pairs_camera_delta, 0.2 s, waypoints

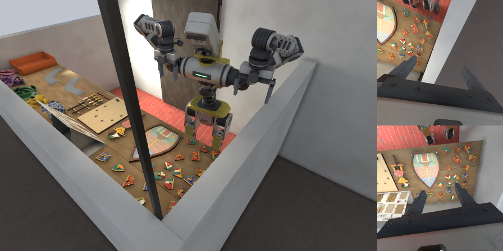R -97 -239 959, 0 76 65, 86 33 -39, 70. L 239 -115 768, 1 75 66, 87 32 -37, 110. Base. Camera 960, -1 -75 -66

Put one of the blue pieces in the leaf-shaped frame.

R: position x=-41 y=+29 z=+15 rotation rx=-1.6 ry=+1.8 rz=+3.2 grip=-24 | L: position x=-1 y=+0 z=+0 | base forward=+0 left=+0 turn_left=+0.0
